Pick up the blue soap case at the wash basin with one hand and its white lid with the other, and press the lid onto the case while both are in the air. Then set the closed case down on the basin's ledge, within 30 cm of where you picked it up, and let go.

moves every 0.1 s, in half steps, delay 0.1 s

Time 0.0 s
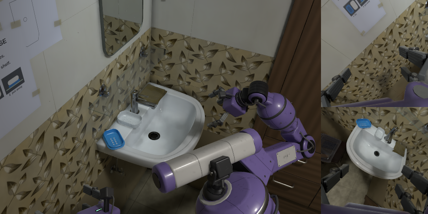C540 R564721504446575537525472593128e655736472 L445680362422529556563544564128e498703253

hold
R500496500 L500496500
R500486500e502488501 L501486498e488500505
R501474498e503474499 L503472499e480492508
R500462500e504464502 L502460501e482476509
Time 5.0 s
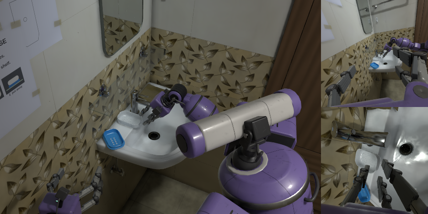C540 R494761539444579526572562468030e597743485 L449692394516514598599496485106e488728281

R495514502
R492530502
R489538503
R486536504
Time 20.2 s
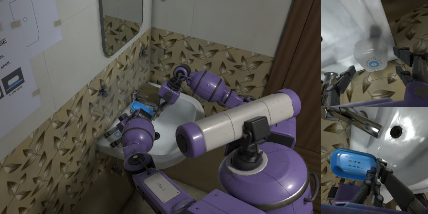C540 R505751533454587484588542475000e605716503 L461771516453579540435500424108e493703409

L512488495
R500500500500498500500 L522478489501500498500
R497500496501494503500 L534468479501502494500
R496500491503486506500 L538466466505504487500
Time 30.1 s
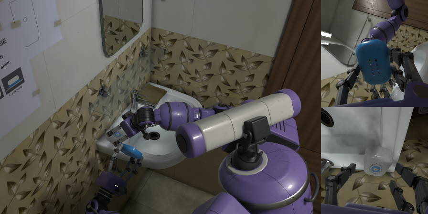C540 R465768515453579539436500423103e578724501 L478747465544454577570572503082e502757353

R485518508500500500500
R492510502
hold
R500500500
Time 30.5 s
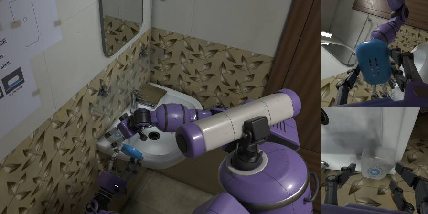C540 R462771516453579539436500423103e575726500 L478747465544454577570572503082e502757353

hold
R500500500500500500460
R500500500500500500460
R500500500500500500460
hold
R500500500500500500460
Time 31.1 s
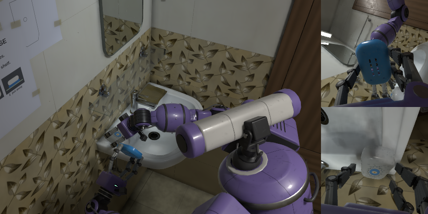C540 R462771516453579539436500423098e575726500 L478747465544454577570572503082e502757353

R500500500500500500472
hold
hold
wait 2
R510488494e509502500
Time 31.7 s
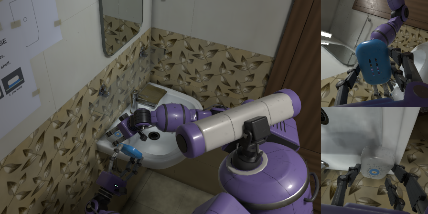C540 R462771516453579539436500423077e575726500 L478747465544454577570572503082e502757353

R523476490e520496504
R537462486493504501500e531486510 L501500503501498498500
R546450481483508502500 L502500505501498494500
R556438475466516505500 L503502511501496489500
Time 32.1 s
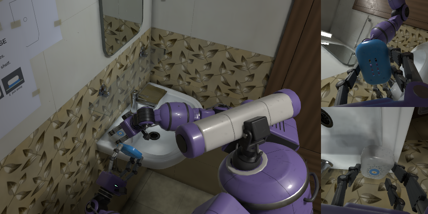C540 R467766514453580538435498424077e579724501 L478747465544454577570571503082e502757354

R562430469452524504500 L501502514503494486500
R558424463444528504500e535484507 L501502519505494482500
R550424456442530503500 L503504520504494480500
R538430450440530502500 L503504520504494480500
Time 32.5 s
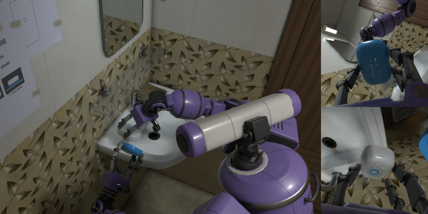C540 R479751507454587519425473440077e588719504 L478747468536448577577564507082e507758357

R525434445440530502500 L501504519505494482500
R511444445444528500500 L502502517504496484500
R501458446451522499500e475520491 L502500517503496486500
R492484451467514498500e477526488 L503498515503498490500
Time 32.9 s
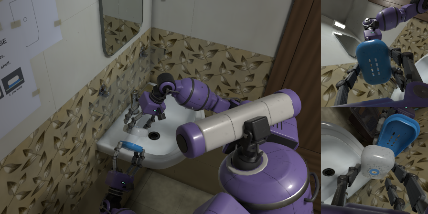C540 R485739498454589494416455470077e589720503 L479748472527441576584553512082e512758362

R488504458482508500500 L503494515
R492508473 L502492510
L501496503500498500500
hold
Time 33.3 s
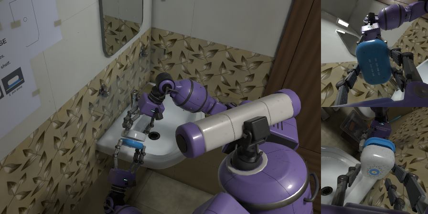C540 R484736487454586480414451488077e586724501 L479747475522438576586548514082e513758364

hold
R498502499496498500500
R497504496
R498504495
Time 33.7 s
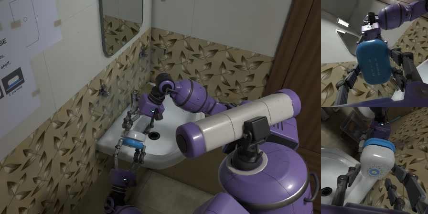C540 R484736487454586479414451488077e586724501 L479747475521438576586548515082e514758364

R499502493
R499504493498500499500 L500500500
R498506492
R497506494
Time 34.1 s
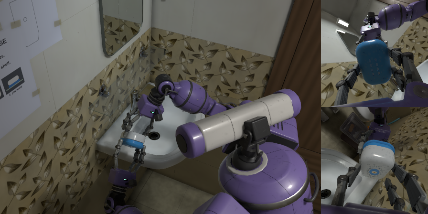C540 R483737486454586477414451488077e585725501 L479747475521438576586548515082e514758364

R498506495
R500504496
hold
R500500500
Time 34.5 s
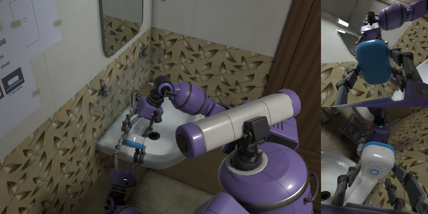C540 R483738484454586477414451488077e585726500 L479747475521438576586548515082e514758364

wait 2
R499502497
R498506492 L501498503
R497506489 L502496505
R498508487500498500500 L504492509
R497510485 L507488513
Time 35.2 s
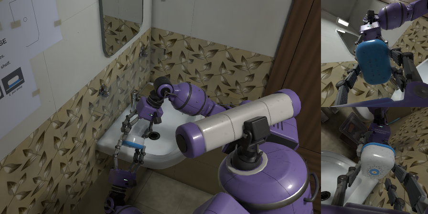C540 R483739484454586478414451489077e585726500 L479747475521439576586548515082e514759364

R496512482 L507484517
R496514482 L509482518500502500500
R497514480 L509482521
hold
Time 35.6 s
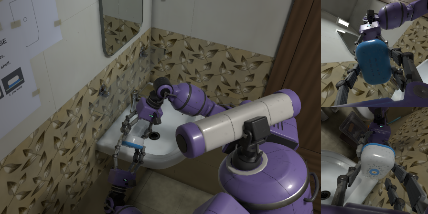C540 R482739484454586479414451488077e585726500 L479747475521438576586548515083e514758364

R497514480
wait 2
R499510486 L509486514
R500506491 L507490508
R502502496 L504494505
R502500501 L503496504
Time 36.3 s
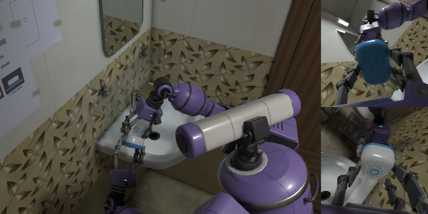C540 R482739484454586478414451488077e585726500 L479747475521439576586548515082e514759364

R501498503 L501498503
R503496504
hold
hold
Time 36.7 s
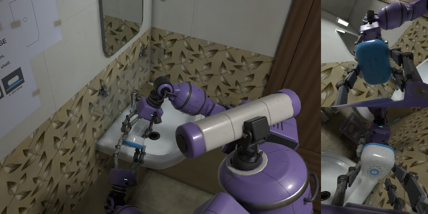C540 R483739484454586477414451488077e585725500 L479747475521439576586548515082e514759364

L499502497
hold
L499502497501502498521
hold
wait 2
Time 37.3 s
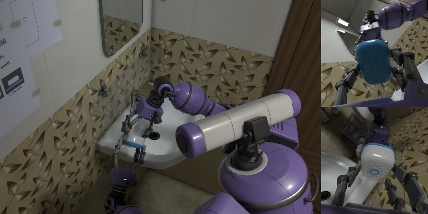C540 R483738484454586477414451488077e585725500 L479747475521439576587548514090e514759364

hold
hold
R499500502 L499500497
R502496505 L496510486
R502494513502500501500 L492522473
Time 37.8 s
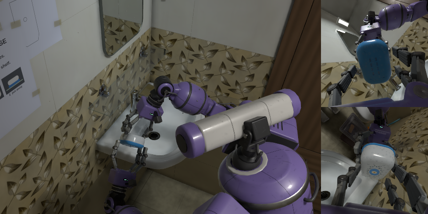C540 R483738484454586477414451488077e585725500 L479747475522438576587548514104e514758364

R496510525515494501500e499496502 L487528461
R488530536531486501500e495492504 L484528453
R477548547547478500500e496488507 L481526449
R471558555559474500500e494486508 L480524449
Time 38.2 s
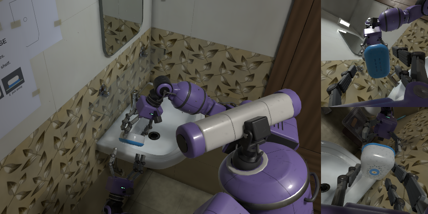C540 R482741490455588485415453478077e585724501 L477752467521438576587547514104e513760360

R466560559564470500500e489488508 L480520449
R463560562564470498500e486490506 L480522449
R457556563564470495500e478494504 L480520449
R456548562560470493500e472498501 L481518451
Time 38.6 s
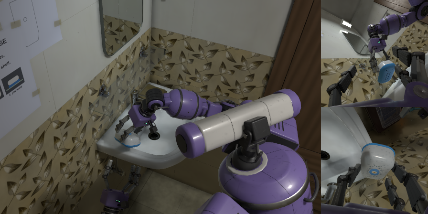C540 R475754502456588516423472442077e583721503 L473758456521439576587547514104e512761353

R456546554548478494500 L487516461
R454540544533486497500 L491510475
R460532529516492499500 L497504489
R469524515 L499502497
